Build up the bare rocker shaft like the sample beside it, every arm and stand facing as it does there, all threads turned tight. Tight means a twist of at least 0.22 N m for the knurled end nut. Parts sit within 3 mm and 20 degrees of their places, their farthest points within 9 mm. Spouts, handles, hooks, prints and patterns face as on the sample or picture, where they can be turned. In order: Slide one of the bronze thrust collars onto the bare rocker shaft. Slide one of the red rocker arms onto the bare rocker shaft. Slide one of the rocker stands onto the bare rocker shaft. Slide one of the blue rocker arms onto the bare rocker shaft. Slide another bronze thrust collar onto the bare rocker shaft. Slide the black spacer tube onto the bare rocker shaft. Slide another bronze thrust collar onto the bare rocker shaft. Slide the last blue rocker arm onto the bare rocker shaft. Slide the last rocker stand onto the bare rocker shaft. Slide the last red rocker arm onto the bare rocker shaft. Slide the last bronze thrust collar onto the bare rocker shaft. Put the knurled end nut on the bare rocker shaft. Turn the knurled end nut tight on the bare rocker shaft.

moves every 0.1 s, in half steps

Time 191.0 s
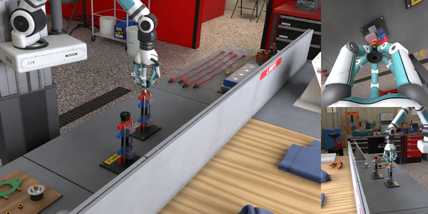C526 R489651614500600500409500541030t500477646i522494647m514519647r488519646l478494647e414523628

R503518499
R503514499
R502512501
R504512501
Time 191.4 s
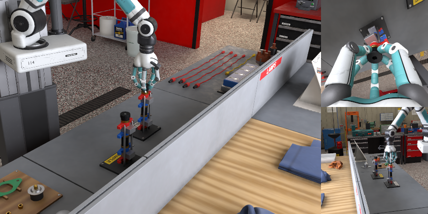C526 R489654614500600500409499541030t500477646i522494647m514519647r488519646l478494647e416524627

R504508500
hold
hold
R504504500500522500500t501516491i479508488m490483490r512482488l520504489
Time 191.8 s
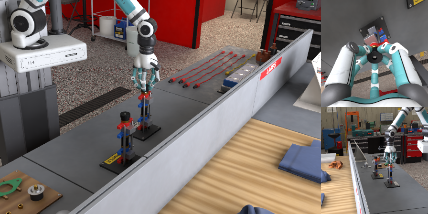C526 R489655613500600500410499543030t500478646i522494647m514519647r488519646l478494647e416525627

R504504500500548500500t501516492r512481488l521504489
R504504500500574500500t501516492
R504504501500594500500t501516492l521503489
R504504501500602500500t501516492
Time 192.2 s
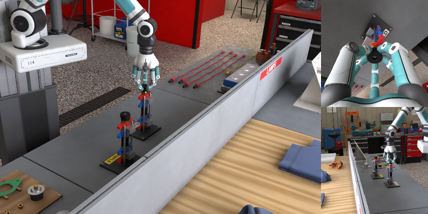C526 R489655613500600500449500586030t500478646i522493647m514519647r488519646l479494647e416525627

R504504501500604500500t501516491m489483489
R504504501500606500500
R504504501500606500500
R504504501500604500500t501517491i480509488m489484490r511481488l521503489
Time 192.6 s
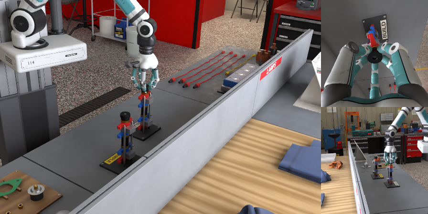C526 R489655613500600500525500597029t500477646i522493647m514518646r488518646l479494647e416525627

R504504501500604500500t501517491
R504502501500606500500t501517491
R504502501500606500500t501517491i480510488
R504504501502604501500t501517491i479510488
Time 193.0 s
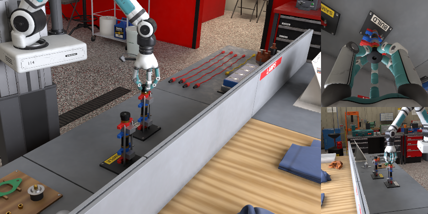C526 R489655613500600500586500551029t500477646i522493647m514518646r488518646l478494647e416525627

R504504501502604501500t501517491
R504502501500606500500t501517491
R504504501500606500500t501517491
R504504501500604500500t501517491
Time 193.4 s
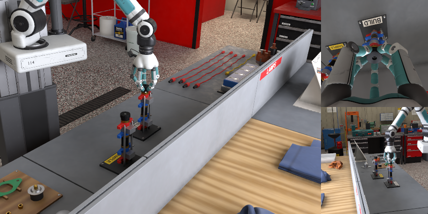C526 R489655613500600500597500475029t500477646i522494647m513519646r487518646l478494647e416525627

R504502501500604500500t501517491l521503489
R504504501500604500500t501517491
R504504501500606500500t501517491
R504502501500606500500t501517491
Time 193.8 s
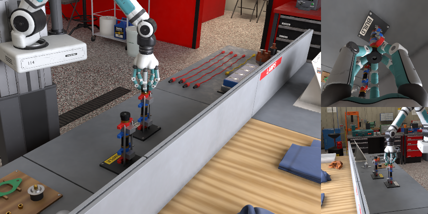C526 R489655613500600500551500414029t500478646i522494647m513519646r487518646l478494647e416525627

R504502501500604500500t501517491
R504504501500604500500t501517491
R504504501500606500500t501517491
R504502500500606500500t501517491i479508488
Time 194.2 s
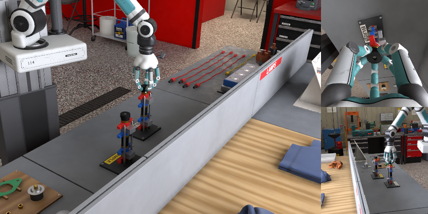C526 R489655613500600500475500403029t500478646i522494646m513519646r487518646l478494647e416525627

R504502500500604500500t501517491
R504504501501604498500t501517491
R504504501501604498500t501517491
R504502500500604500500t501517491i480508488m491483490
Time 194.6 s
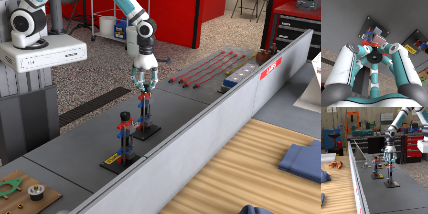C526 R489655613500600500414500449029t500478646i522494647m513519646r487518646l478494647e416525627

R504502500500600500500t501517491
R504504501500574500500t501517491i479508488m490483490
R504502500500544500500t501517491
R504502500500520500500t501517491i480508489m490483490
